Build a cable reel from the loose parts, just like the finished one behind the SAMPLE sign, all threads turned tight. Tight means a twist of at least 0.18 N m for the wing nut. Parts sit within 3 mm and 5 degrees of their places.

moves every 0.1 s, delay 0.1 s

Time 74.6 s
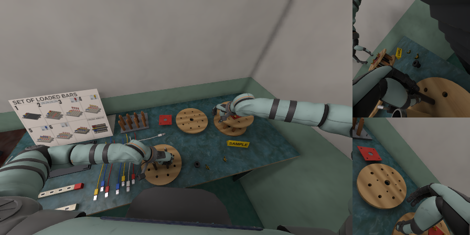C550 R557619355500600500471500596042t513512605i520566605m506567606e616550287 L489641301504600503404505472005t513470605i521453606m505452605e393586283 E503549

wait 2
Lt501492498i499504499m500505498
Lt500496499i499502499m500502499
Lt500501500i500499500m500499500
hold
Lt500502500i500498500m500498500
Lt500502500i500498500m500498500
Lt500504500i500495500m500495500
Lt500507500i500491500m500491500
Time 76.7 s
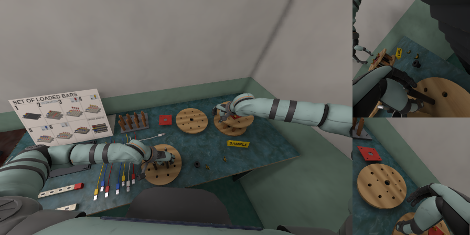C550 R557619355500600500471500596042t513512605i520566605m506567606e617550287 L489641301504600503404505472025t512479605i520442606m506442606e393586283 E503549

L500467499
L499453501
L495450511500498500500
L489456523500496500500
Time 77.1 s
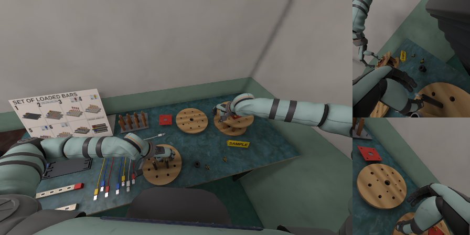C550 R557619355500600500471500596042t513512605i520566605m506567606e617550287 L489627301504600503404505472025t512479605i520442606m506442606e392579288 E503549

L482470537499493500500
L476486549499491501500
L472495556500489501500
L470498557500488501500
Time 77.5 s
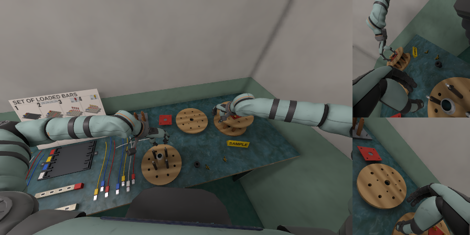C550 R557619355500600500471500596042t513512605i520566605m506567606e616550287 L482614317503600502407504462025t512479605i520442606m506442606e387564291 E503549

L469499555500488501500
L468499554500488501500
L466499553500488501500
L463499552500488501500
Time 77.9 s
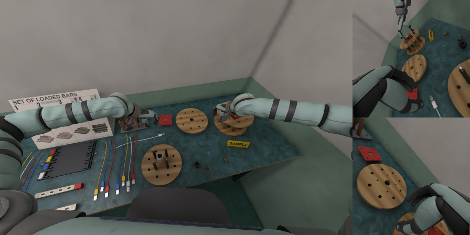C550 R557619355500600500471500596042t513512605i520566605m506567606e617550287 L468614342502600501416502446025t512479605i520442606m506442606e386559291 E503549

L463502549500487501500
L464507546500487501500
L473518533500491501500
L484529518500495501500
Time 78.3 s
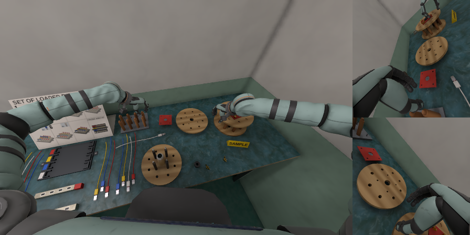C550 R557619355500600500471500596042t513512605i520566605m506567606e617550287 L452615364501600500427501431025t512479605i520442606m506442606e389559293 E503549

L493529507
L499523501501499501500
L501513498
hold
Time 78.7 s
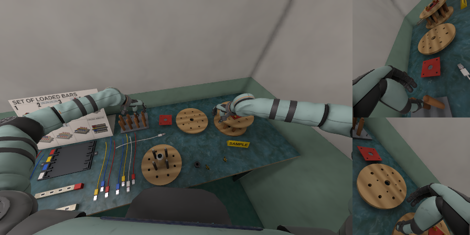C550 R557619355500600500471500596042t513512605i520566605m506567606e617550286 L448626369501600500430500428025t512479605i520442606m506442606e392566294 E503549

hold
hold
L500506498m500499500
L500514498t500501500i500499500
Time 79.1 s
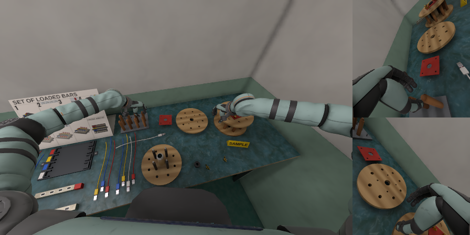C550 R557619355500600500471500596042t513512605i520566605m506567606e617550287 L448628369500600500431500428025t512479605i520442606m506442606e392566294 E503549

L500519498
L500521499
L500519499
L500515499500500501500
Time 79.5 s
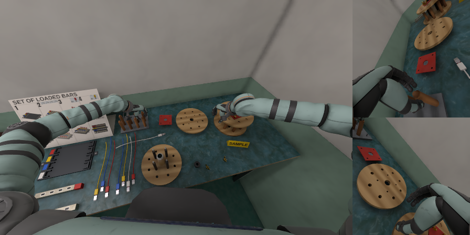C550 R557619355500600500471500596042t513512605i520566605m506567606e617550287 L448637369500600500431500428026t512480605i520441606m506441606e394571294 E503549

L500507499
L501501498500500500500
L500499498
hold
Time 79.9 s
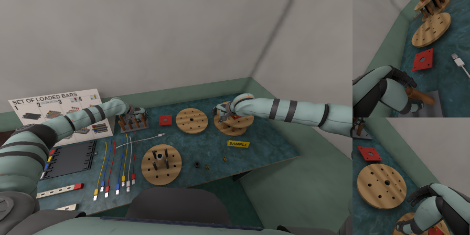C550 R557619355500600500471500596042t513512605i520566605m506567606e617550287 L448641369500600500431500428026t512480605i520441606m506441606e395574294 E503549

Lt501496500i500504500m500504500
Lt501494500i500507500m500506500
Lt501494500
Lt500495500i500507500m500506500
Lt500495500i500507500m500506500
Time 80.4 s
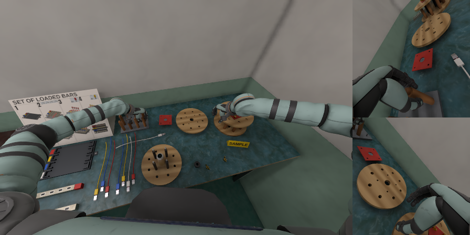C550 R557619355500600500471500596042t513512605i520566605m506567606e617550287 L448641369500600500431500428017t513476605i520446606m506446606e395574294 E503549

Lt500499499i500507499m500502499
Lt500497499i500503499m499502499
Lt500492498i500502499m499503498
Lt501488497i499502499m499504498
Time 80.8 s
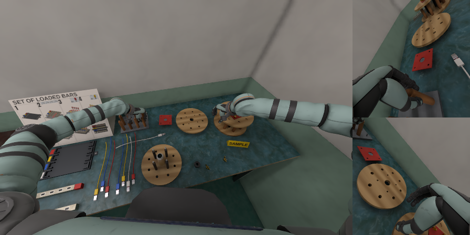C550 R557619355500600500471500596042t513512605i520566605m506567606e617550287 L448641369500600500431500428013t513475605i520451606m506449606e395574294 E503549

Lt501491498
L500497499i499504499
L500491499
L501482498
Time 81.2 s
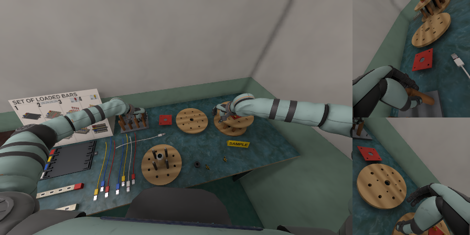C550 R557619355500600500471500596042t513512605i520566605m506567606e617550287 L448641369500600500431500428011t513473605i520450606m505449605e395574294 E503549

L505468494500501500500
L509458489500502500500
L519461476500504500500t500491497i499504498m500505498
L530469464500506500500t500490497i499505498
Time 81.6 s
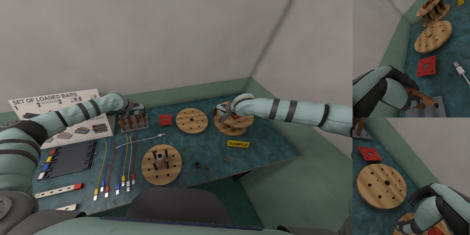C550 R557619355500600500471500596042t513512605i520566605m506567606e617550287 L450629367500600500430500429011t513473605i520451606m505449605e391567293 E503549

L536478457500507500500t501489497
L539485454499508499500m500506498
L540489453499508499500
L540490453499508500500
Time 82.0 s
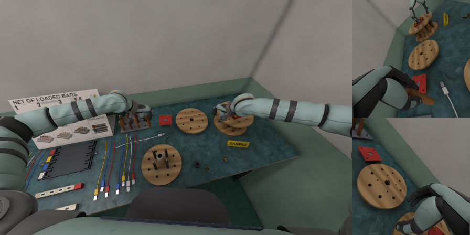C550 R557619355500600500471500596042t513512605i520566605m506567606e617550287 L464619350500600501423500436011t513473605i520451606m505449605e388562292 E503549

L539492454499508500500
L536498457499508499500
L527512467500506499500
L517526478500503500500
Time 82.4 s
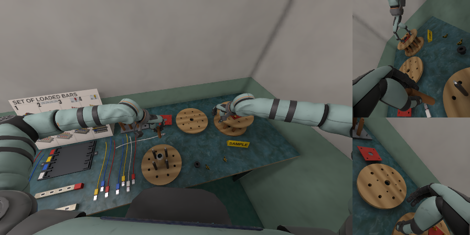C550 R557619355500600500471500596042t513512605i520566605m506567606e617550287 L481617331500600500416500446010t513473605i520451606m505449606e392565295 E503549

L508535489499502500500
L502538496
L499530499
L499519499
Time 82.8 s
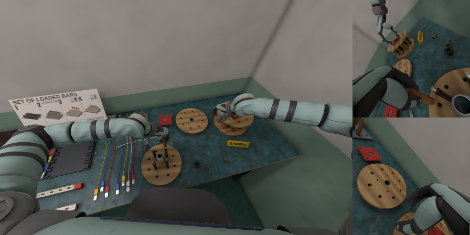C550 R557619355500600500471500596042t513512605i520566605m506567606e617550287 L485631325500600499414500449010t513473605i520451606m505449606e395576293 E503549

L500508499
hold
hold
L499500498503500500500
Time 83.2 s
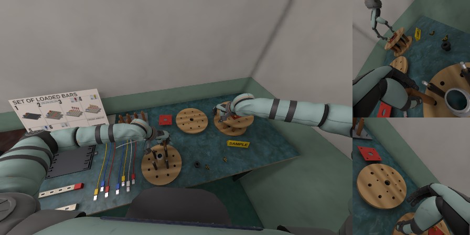C550 R557619355500600500471500596042t513512605i520566605m506567606e617550287 L485637325500600499414500449010t513473605i520451606m505449606e396579292 E503549

L498503497504500501500
L498505498
L500506498
L500507499
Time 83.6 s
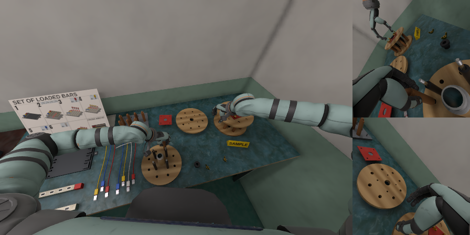C550 R557619355500600500471500596042t513512605i520566605m506567606e617550287 L485638325499600503414501449010t513473605i520451606m505449606e396580291 E503549

L500506499
L500503499
hold
hold
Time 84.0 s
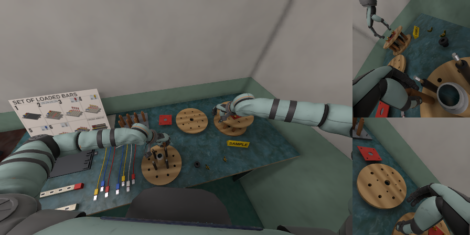C550 R557619355500600500471500596042t513512605i520566605m506567606e617550287 L485641325499600503414501449010t513473605i520451606m505449606e397582290 E503549

Lt500492498m500504499
Lt500497499i500501499m500501499
Lt500501500i500499500m500499500
Lt500501500i500498500m500499500
Lt500502500i500498500m500498500
Lt500502500i500497500m500497500
Lt500506500i500493500m500494500
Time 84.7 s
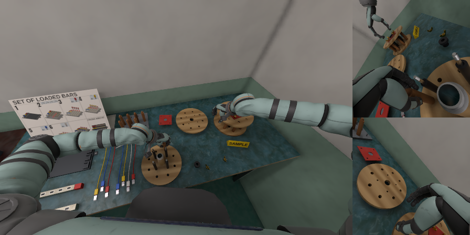C550 R557619355500600500471500596042t513512605i520566605m506567606e617550287 L485641325499600503414501449014t513475605i520449605m505447606e397582290 E503549

Li500492500m500494500
L500499499
Li500497500
hold
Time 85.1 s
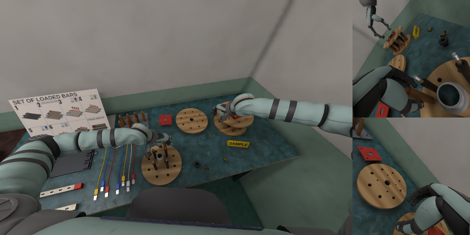C550 R557619355500600500471500596042t513512605i520566605m506567606e617550287 L485641325499600503414501449026t513480605i520442605m505441606e397582290 E503549

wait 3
L499498499
L499497499
L500495499
L500489499
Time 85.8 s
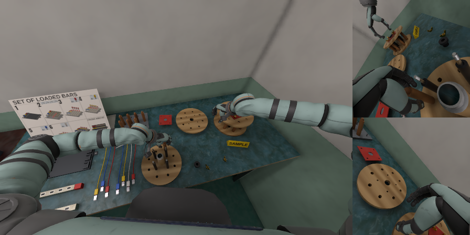C550 R557619355500600500471500596042t513512605i520566605m506567606e617550287 L485641325499600503414501449027t513481605i520441605m505441606e396582290 E503549

L500479499
L500462499
L498448500
L491446506500499500500
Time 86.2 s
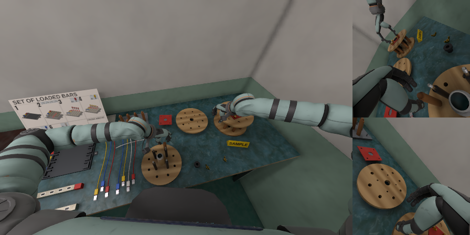C550 R557619355500600500471500596042t513512605i520566605m506567606e617550287 L485628325499600503414501449027t513481605i520441605m505441606e395577292 E503549

L482451514500497500500
L469467526499495500500
L457484536499493500500
L451493541499492499500
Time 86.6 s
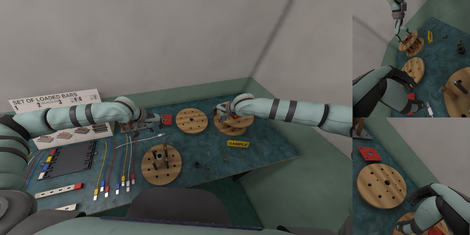C550 R557619355500600500471500596042t513512605i520566605m506567606e616550287 L474611334499600502417500444027t513481605i520441605m505441606e389561293 E503549

L449498542499492499500
L449499543500492500500
L450499542500492500500
L453504539500493500500
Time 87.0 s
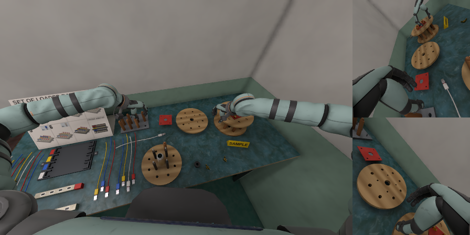C550 R557619355500600500471500596042t513512605i520566605m506567606e617550287 L452611353500600501425501434027t513481605i520441605m505441606e383555288 E503549

L459513535500493500500
L472526523500495501500
L486536511500498501500
L496534503
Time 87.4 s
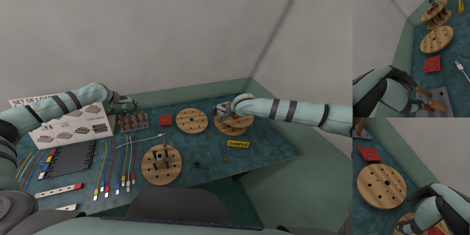C550 R557619355500600500471500596042t513512605i520566605m506567606e617550287 L437619366500600500430500428027t513481605i520441605m505441606e384559288 E503549

L500524499
L501511498
L501502498
hold
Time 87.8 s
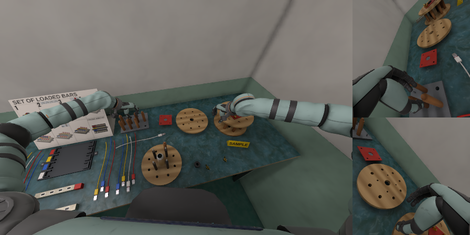C550 R557619355500600500471500596042t513512605i520566605m506567606e617550287 L436628367500600500430500428027t513481605i520441605m505441606e386565288 E503549

hold
L501506499500499500500
L501513498
L501518498
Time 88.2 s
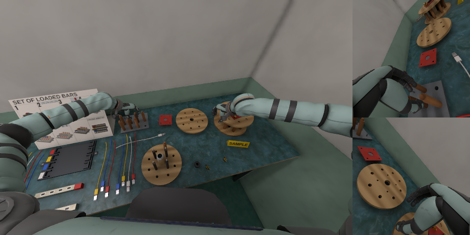C550 R557619355500600500471500596042t513512605i520566605m506567606e617550287 L437631367500600500431500428027t513481605i520441605m505441606e387566289 E503549

L501520499
L500519499
L500515499
L501507499
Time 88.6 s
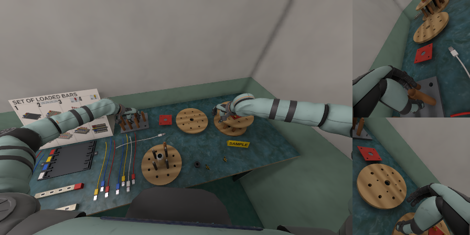C550 R557619355500600500471500596042t513512605i520566605m506567606e617550287 L437639366500600500431500428027t513481605i520441605m505441606e389571289 E503549

L500501499
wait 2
Lt500496500i500503500m500504500
Lt500493500i500505500m500506500
Li500506500
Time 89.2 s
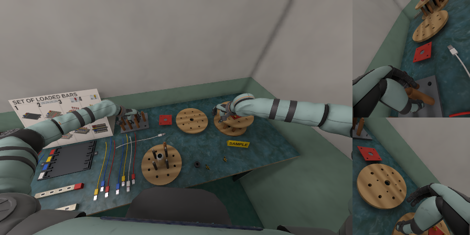C550 R557619355500600500471500596042t513512605i520566605m506567606e617550287 L437641366500600500431500427025t513479605i520442605m505442606e390572289 E503549

Lt500494500i500506500m500506500
Lt500495500i500506500m500506500
Lt500495500i500506500m500506500
Lt500500499i500506500m500501499
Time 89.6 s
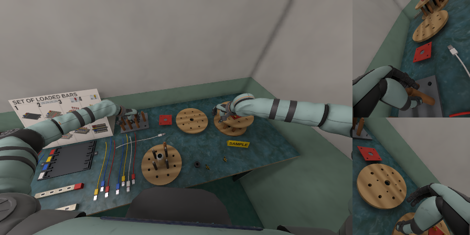C550 R557619355500600500471500596042t513512605i520566605m506567606e617550287 L437641366500600500431500427013t513474605i520449606m505448606e390572289 E503549

Lt500496498i499502499m500503498
Lt501491497i499502498m500505497
Lt501487497i499502498
L500497499t501490498
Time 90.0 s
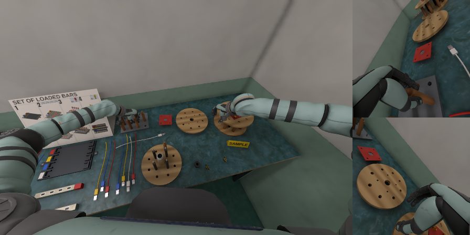C550 R557619355500600500471500596042t513512605i520566605m506567606e617550287 L437641366500600500431500427011t513474605i520450605m505449605e390572289 E503549

L500490498
L501479498t500492498
L501462498
L502449497500502500500
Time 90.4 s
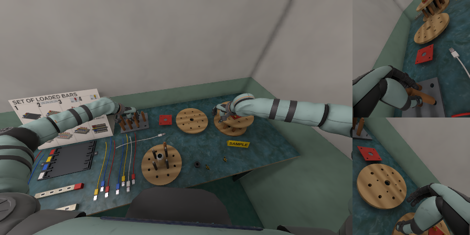C550 R557619355500600500471500596042t513512605i520566605m506567606e617550287 L437635366500600500431500427011t513473605i520450605m505449606e388570288 E503549

L509449489500509500500t500491497i499504499
L516457480500517500500t500490497m500506498e493478499
L523473470499525500500t500489497i499505499
L528488464499531500500
